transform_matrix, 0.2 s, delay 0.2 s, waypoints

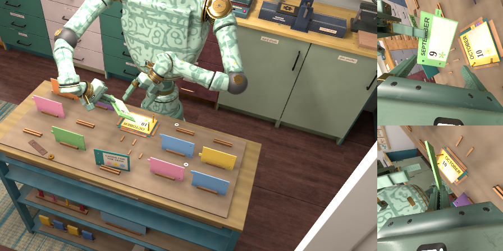R 418 -79 195, -54 49 -69, 52 -45 -73, 3. L 386 20 206, 47 -42 -77, -57 53 -63, 110. Base. Camera 1346 463 1166, -68 -15 -72, -31 95 10
right matrix: 0.664 0.521 -0.536 0.418 0.747 -0.450 0.489 -0.079 0.014 -0.725 -0.688 0.195; gripper: 0.003
left matrix: -0.677 -0.566 0.471 0.386 -0.736 0.527 -0.424 0.020 -0.008 -0.634 -0.774 0.206; gripper: 0.110
base: 0.000 0.000 0.000

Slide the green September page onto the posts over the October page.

right matrix: 0.699 0.463 -0.544 0.409 0.715 -0.456 0.530 -0.057 -0.002 -0.760 -0.650 0.195; gripper: 0.000
left matrix: -0.699 -0.548 0.459 0.395 -0.715 0.543 -0.441 0.010 -0.008 -0.637 -0.771 0.190
base: 0.001 0.000 0.001
